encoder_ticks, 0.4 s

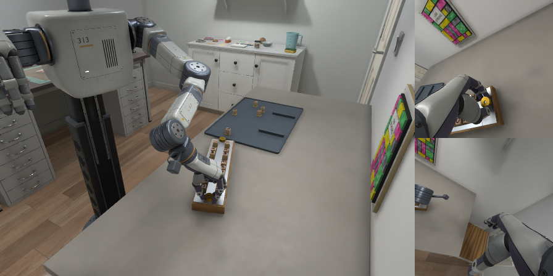R joints 97 74 -62 120 -97 93 -137, 469 -328 1261, 0 0 -100, 100 0 0, 96, tips 15 -12 123, 21 106 124, 4 106 125, -13 107 122, -28 104 102. L joints 70 -1 -88 59 37 -94 109, 645 2 911, 0 0 -100, -68 -73 0, 18, tips 15 -32 124, 23 -64 125, 6 -66 125, -10 -40 60, -21 -40 54. Torso joints 772. Base. Camera 1028 -415 1434, -59 63 -50, 73 69 1
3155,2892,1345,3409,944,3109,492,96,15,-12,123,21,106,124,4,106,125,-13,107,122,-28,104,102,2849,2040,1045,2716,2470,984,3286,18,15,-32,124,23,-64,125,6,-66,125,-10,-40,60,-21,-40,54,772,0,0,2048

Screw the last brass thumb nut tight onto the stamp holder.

3154,2893,1345,3408,944,3109,491,96,15,-12,123,21,106,124,4,106,125,-13,107,122,-28,104,102,2853,2106,1026,2817,2454,1070,3171,3,17,-50,117,22,-54,122,6,-56,122,-10,-42,56,-21,-41,51,772,0,0,2048
